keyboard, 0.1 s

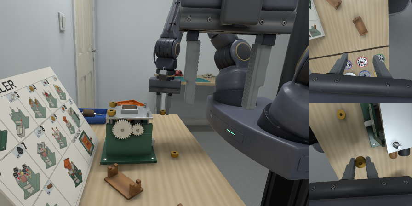R 45 226 707, 0 100 0, -100 0 7, 23. L 82 53 237, 0 100 0, 99 0 -12, 60. Base. Camera 345, 2 27 96, 100 -6 0

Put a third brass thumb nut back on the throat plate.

R> a2 r7 s1 q4 x11
